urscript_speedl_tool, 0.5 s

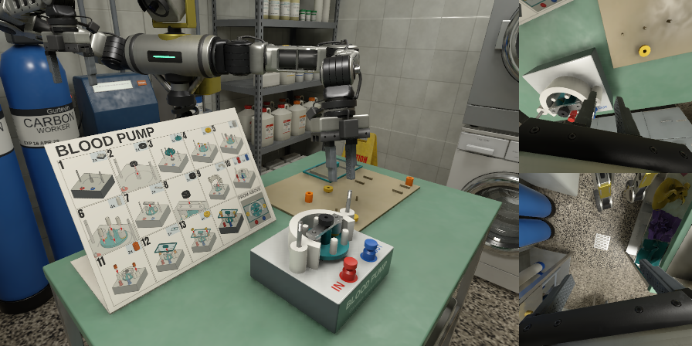R -505 127 919, 0 100 0, 96 0 -29, 110. L 176 273 624, 8 96 -27, 96 -1 28, 31. Base. Camera 440, 0 40 92, 100 -1 0

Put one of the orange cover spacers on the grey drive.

speedl(in_tool([0.000, 0.000, 0.000, 0.00, 0.00, 0.00]), a=5) # right
rq_move(0) # right
speedl(in_tool([0.228, 0.019, 0.049, 0.00, 0.00, 0.00]), a=5) # left
rq_move(183) # left
set_base([0.000, 0.000, 0.000])
